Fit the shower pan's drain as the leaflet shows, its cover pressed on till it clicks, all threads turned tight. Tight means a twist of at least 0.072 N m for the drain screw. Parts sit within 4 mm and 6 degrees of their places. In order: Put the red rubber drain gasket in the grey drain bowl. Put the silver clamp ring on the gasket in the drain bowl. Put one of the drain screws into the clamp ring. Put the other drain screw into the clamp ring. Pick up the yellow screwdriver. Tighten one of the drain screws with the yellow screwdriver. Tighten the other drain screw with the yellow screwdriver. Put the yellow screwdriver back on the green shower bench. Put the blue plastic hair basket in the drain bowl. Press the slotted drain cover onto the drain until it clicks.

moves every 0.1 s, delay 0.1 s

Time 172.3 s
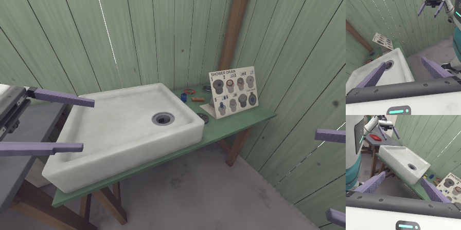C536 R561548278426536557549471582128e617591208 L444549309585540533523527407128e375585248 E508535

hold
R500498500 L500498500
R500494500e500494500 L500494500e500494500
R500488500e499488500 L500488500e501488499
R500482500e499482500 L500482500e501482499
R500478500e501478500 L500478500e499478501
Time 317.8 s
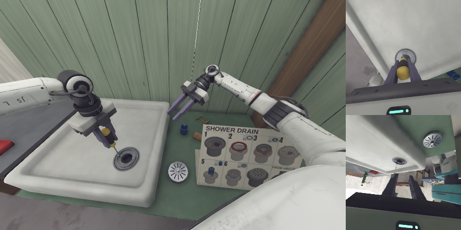C542 R496591346431555453558503418040e586564318 L434605321499600500548500588029e395528258 E475542

L500503500500555500500
L500503500500555499500e499502500
L500503500500554499500
L500503500501554499500
L500503500501555500500
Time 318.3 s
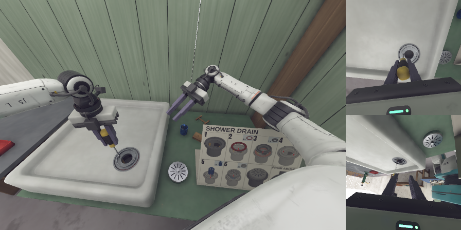C542 R496591346431555453558503418040e586564318 L434605321499600500600501506029e394530258 E475542

L500503500500555500500
L500503500500554499500
L500503500500554499500
L500503500500555499500
L500503501500555499500
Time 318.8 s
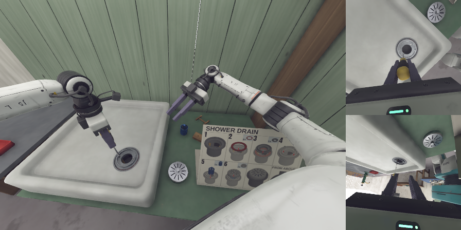C542 R496591346431555453558503418040e586564318 L433605321499600500557500418029e394532258 E475542

L500503501500554499500
L500503500500554499500e498501498
L501503500500555500500
L501503500500555500500
L500503500500555499500
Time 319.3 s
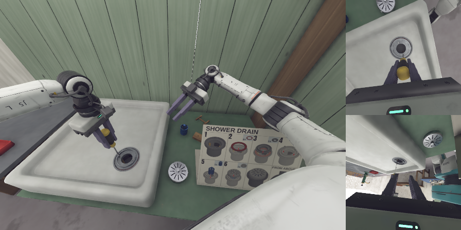C542 R496591346431555453558503418040e586564318 L433605321499600500459500409029e394533258 E475542

L500503500500554499500
L501503501500554499500
L501503501500555500500
L501503500500555500500
L501503500500551500500
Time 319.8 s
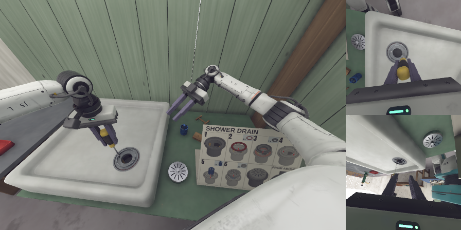C542 R496591346431555453558503418040e586564318 L433605321499600500401499487029e393534258 E475542

L500503500500532499500
hold
hold
L501503500500501500500
L501502500500500500500
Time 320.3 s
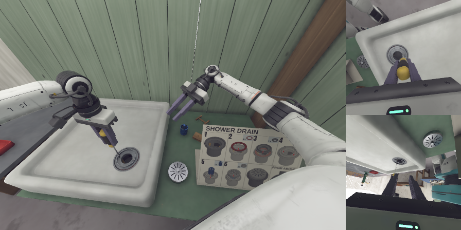C542 R496591346431555453558503418040e586564318 L433605321500600500403500524029e393535257 E475542

L500499500500493500500
L500495500500483499500
L500494500500469499500e499493498
L500497499500457500500
L500499500500451500500
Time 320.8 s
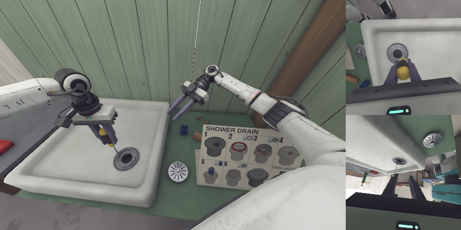C542 R496591346431555453558502418040e586564318 L433604321500600500401500488029e393533257 E475542

L500500500500450500500
L500500500500450500500
L501500499500450500500
L500500499500450500500
L500500500500450499500
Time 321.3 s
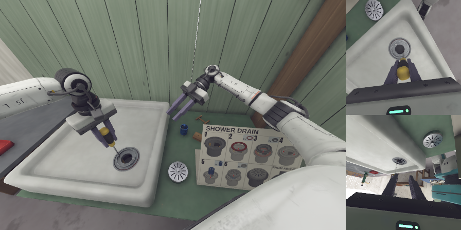C542 R496591346431555453558502418040e586564318 L433604321499600500453500412029e394532257 E475542

L500499500501450499500
L500499500500450500500e500494499
L500500500500450500500
L501500500500450500500
L501500500500450500500
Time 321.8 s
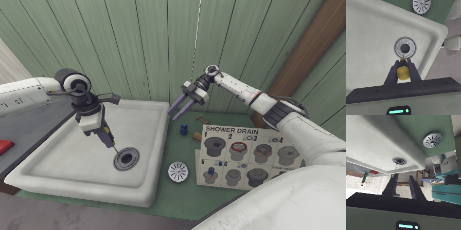C542 R496591346431555453558503418040e586564318 L433604321500600500545500411029e394531257 E475542

L501499500500450500500
L500500500500450500500
L500500500500450500500
L500500500500450500500e502494501
L500500500500450500500
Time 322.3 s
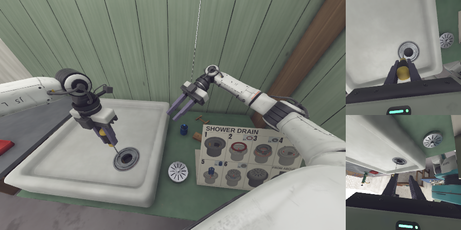C542 R496591346431555453558502418040e586564318 L434604321500600500599500486029e394530257 E475542

L500499501501450500500
L500500500500450500500
L500500500500450500500
L500499501500450500500
L500499500500450500500
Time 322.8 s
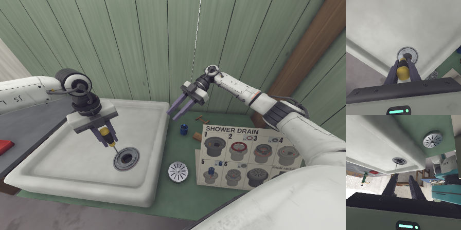C542 R496591346431555453558502418040e586564318 L434604321500600500569500573029e394528257 E475542

L500501500500452500500
L500505500500463500500
L500507500500480500500
L500505500500511500500e501500501
L500503500500539500500
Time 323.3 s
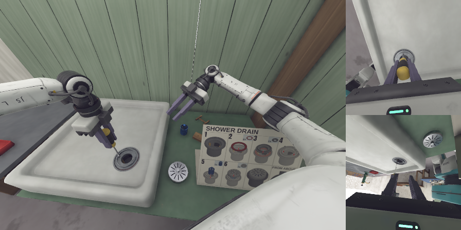C542 R496591346431555453558503418040e586564318 L434605321500600500514500599029e395527258 E475542

L500503500500552500500
L500503500500554500500
L500503500500554500500
L500503500500555500500
L500503500501555500500
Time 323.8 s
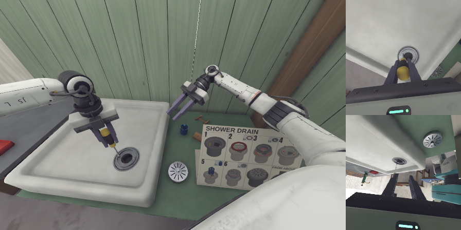C542 R496591346431555453558503418040e586564318 L434605321499600500589501545029e395529258 E475542

L500503500501554499500
L500503500500554499500
L500503501500555499500e498502498
L500503500500555499500
L500503500500555500500
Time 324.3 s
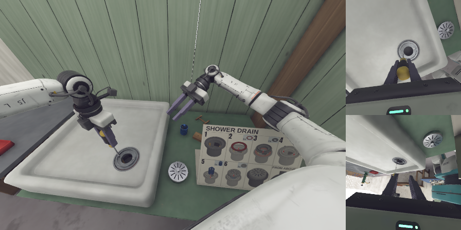C542 R496591346431555453558503418040e586564318 L433605321499600500585500447029e394530258 E475542

L500503500500555499500
L500503501500554499500
L500503501500554499500
L500503500500555499500
L500503500500555499500
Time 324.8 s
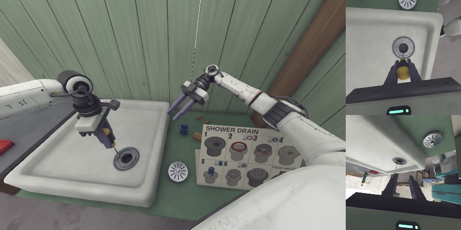C542 R496591346431555453558503418040e586564318 L433605321499600500499500400029e394532258 E475542

L501503500500554499500
L501503500500554499500e498501498
L501503500500555499500
L501503501500555500500
L501503501500555500500
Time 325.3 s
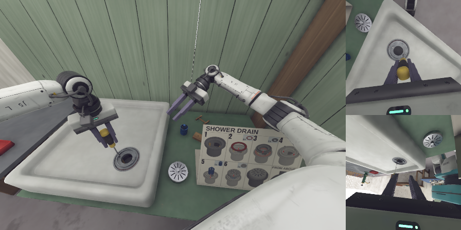C542 R496591346431555453558503418040e586564318 L433606321499600500414500448029e393533257 E475542

L501503500500555499500
L500503500500551499500
L501503500500532499500
hold
hold
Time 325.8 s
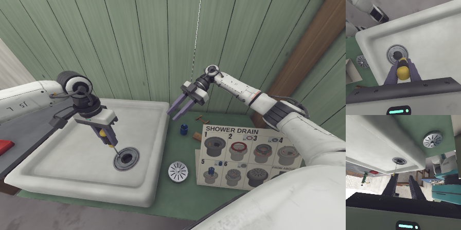C542 R496591346431555453558503418040e586564318 L433606321500600500403500524029e393535257 E475542

hold
L500498500500493500500
L500495500500483500500
L500494500500469499500
L500497500500456499500e499494498
